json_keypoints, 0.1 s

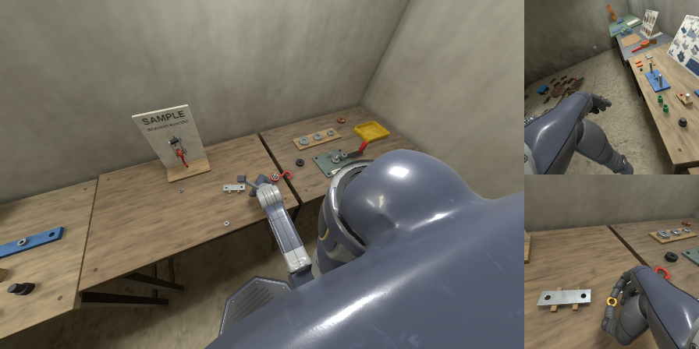R 445 -253 864, 40 26 -88, 54 -84 0, 4, tips 18 32 106, 18 59 108, 6 44 68, -10 40 60, -21 40 54. L 341 480 1214, 25 8 -97, -3 -100 -9, 96, tips 15 12 123, 21 -106 124, 4 -106 125, -13 -107 122, -28 -104 102. Base. Head -36 53. Camera 91 -42 1507, 49 -36 -80, -59 -81 0
{"right": {"points": [397.3, -284.2, 969.5, 438.4, -243.0, 863.9, 451.5, -263.3, 863.8], "thumb": [17.7, 32.4, 106.4], "index": [18.3, 59.4, 108.4], "middle": [6.5, 43.6, 67.6], "ring": [-9.8, 40.0, 59.9], "little": [-20.8, 39.9, 54.0]}, "left": {"points": [311.1, 470.8, 1329.9, 339.5, 422.4, 1209.0, 342.5, 537.9, 1219.1], "thumb": [15.0, 12.0, 123.1], "index": [21.1, -105.7, 124.2], "middle": [4.0, -106.2, 125.3], "ring": [-12.5, -106.9, 121.5], "little": [-28.1, -104.4, 102.2]}, "base": [0.0, 0.0, 0.000], "head": [-0.635, 0.920]}

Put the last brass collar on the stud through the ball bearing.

{"right": {"points": [395.0, -328.2, 981.2, 437.3, -288.7, 875.6, 448.1, -305.5, 875.6], "thumb": [17.6, 34.6, 105.0], "index": [19.2, 54.5, 105.7], "middle": [6.5, 43.6, 64.6], "ring": [-9.8, 41.0, 57.9], "little": [-20.7, 40.2, 53.2]}, "left": {"points": [311.2, 470.4, 1330.0, 339.6, 422.2, 1209.0, 342.6, 537.7, 1219.3]}, "base": [0.2, 0.0, 0.000]}
